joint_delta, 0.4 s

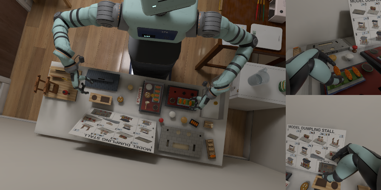R joints -5 62 31 136 100 -80 83, 389 -311 246, 17 64 -75, 97 -26 0, 26, tips 13 12 104, 12 66 105, 5 36 62. L joints -5 61 -6 125 80 -47 52, 392 251 73, 0 -64 -77, -100 1 0, 20, tips 13 -16 105, 13 -61 105, 5 -37 61. Torso joints 242. Base. Camera 528 -23 1184, -14 -1 -99, -11 99 0

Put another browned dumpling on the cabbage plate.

R500500500500500500500501t500500500i500500500m500500500 L499499482486527514442497t500499500i500502501m500500500 B500500500
